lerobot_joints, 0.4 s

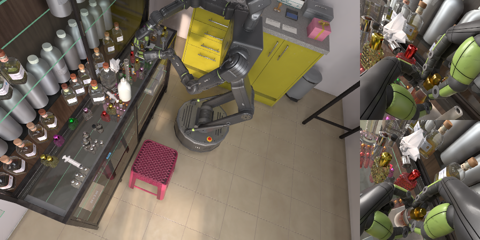R joints 84 24 -98 72 73 -43 23, 620 -53 82, 0 0 -100, 83 56 0, 20, tips 16 28 125, 24 62 126, 6 64 126, -10 40 66, -21 39 60. L joints 30 -1 -50 75 -39 -54 142, 619 -52 46, 70 -57 -42, -63 -78 0, 28, tips 16 -24 124, 24 -66 125, 7 -68 124, -10 -43 56, -22 -42 50. Torso joints 437. Base. Camera 314 1059 1142, -5 -50 -86, -97 -18 16
{"right_j1.pos": 83.6, "right_j2.pos": 23.6, "right_j3.pos": -97.9, "right_j4.pos": 72.5, "right_j5.pos": 73.2, "right_j6.pos": -42.9, "right_j7.pos": 22.9, "right_grip.pos": 21, "right_thumb_x.pos": 15.6, "right_thumb_y.pos": 27.9, "right_thumb_z.pos": 124.9, "right_index_x.pos": 23.9, "right_index_y.pos": 62.2, "right_index_z.pos": 126.0, "right_middle_x.pos": 6.4, "right_middle_y.pos": 64.4, "right_middle_z.pos": 125.6, "right_ring_x.pos": -9.8, "right_ring_y.pos": 40.0, "right_ring_z.pos": 65.8, "right_little_x.pos": -21.2, "right_little_y.pos": 39.3, "right_little_z.pos": 59.8, "left_j1.pos": 29.8, "left_j2.pos": -1.0, "left_j3.pos": -49.9, "left_j4.pos": 75.0, "left_j5.pos": -39.0, "left_j6.pos": -54.2, "left_j7.pos": 142.0, "left_grip.pos": 29, "left_thumb_x.pos": 15.9, "left_thumb_y.pos": -24.1, "left_thumb_z.pos": 124.1, "left_index_x.pos": 23.9, "left_index_y.pos": -65.7, "left_index_z.pos": 125.1, "left_middle_x.pos": 6.7, "left_middle_y.pos": -67.7, "left_middle_z.pos": 124.5, "left_ring_x.pos": -10.0, "left_ring_y.pos": -42.9, "left_ring_z.pos": 55.5, "left_little_x.pos": -21.9, "left_little_y.pos": -42.2, "left_little_z.pos": 50.4, "t1.pos": 437.4, "forward.pos": 0.0, "left.pos": 0.0, "turn_left.pos": 0.0}

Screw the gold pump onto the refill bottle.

{"right_j1.pos": 83.8, "right_j2.pos": 23.7, "right_j3.pos": -98.7, "right_j4.pos": 72.1, "right_j5.pos": 75.0, "right_j6.pos": -41.7, "right_j7.pos": 20.6, "right_grip.pos": 3, "right_thumb_x.pos": 16.3, "right_thumb_y.pos": 46.5, "right_thumb_z.pos": 119.4, "right_index_x.pos": 22.4, "right_index_y.pos": 53.0, "right_index_z.pos": 123.2, "right_middle_x.pos": 5.9, "right_middle_y.pos": 56.2, "right_middle_z.pos": 122.5, "right_ring_x.pos": -9.8, "right_ring_y.pos": 40.0, "right_ring_z.pos": 63.3, "right_little_x.pos": -21.2, "right_little_y.pos": 39.3, "right_little_z.pos": 56.8, "left_j1.pos": 29.7, "left_j2.pos": -1.1, "left_j3.pos": -50.0, "left_j4.pos": 74.9, "left_j5.pos": -39.2, "left_j6.pos": -54.1, "left_j7.pos": 142.2, "left_grip.pos": 13, "left_thumb_x.pos": 17.8, "left_thumb_y.pos": -53.1, "left_thumb_z.pos": 115.1, "left_index_x.pos": 22.5, "left_index_y.pos": -54.2, "left_index_z.pos": 121.8, "left_middle_x.pos": 5.7, "left_middle_y.pos": -53.7, "left_middle_z.pos": 119.5, "left_ring_x.pos": -10.3, "left_ring_y.pos": -42.3, "left_ring_z.pos": 55.8, "left_little_x.pos": -21.6, "left_little_y.pos": -42.2, "left_little_z.pos": 50.3, "t1.pos": 438.5, "forward.pos": -0.2, "left.pos": 0.1, "turn_left.pos": 0.0}
